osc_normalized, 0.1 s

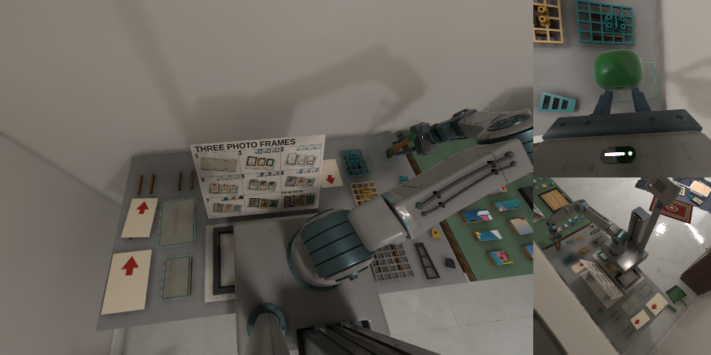R 449 -439 71, 24 43 -87, 96 2 27, 35. Base. Head -6 62. Camera -13 143 798, 47 -5 -88, -10 -99 0

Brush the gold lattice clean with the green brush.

[0.002, 0.009, 0.025, 0.000, 0.000, 0.000, 0.55, 0.000, 0.000, 0.000, 0.000, 0.000]
